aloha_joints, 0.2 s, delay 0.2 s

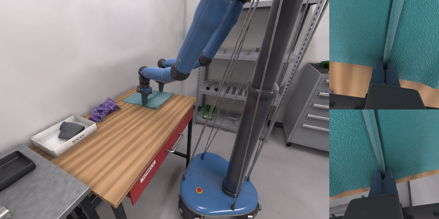R joints -4 18 70 0 -81 -85, 566 -181 870, 11 0 -99, 99 -1 11, 5. L joints -19 23 62 -2 -78 -71, 567 55 871, 12 0 -99, -99 2 -12, 6. Torso joints 815. Base. Camera -38 820 1361, 43 -75 -50, -88 -48 -4
[-0.335, 0.394, 1.088, -0.040, -1.366, -1.246, 0.06, -0.075, 0.308, 1.215, -0.008, -1.408, -1.484, 0.05, 0.815, 0.000, 0.000, 0.000]

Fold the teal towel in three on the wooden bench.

[-0.326, 0.453, 0.969, -0.036, -1.320, -1.254, 0.32, -0.072, 0.360, 1.115, -0.006, -1.373, -1.482, 0.34, 0.815, 0.000, 0.000, 0.000]
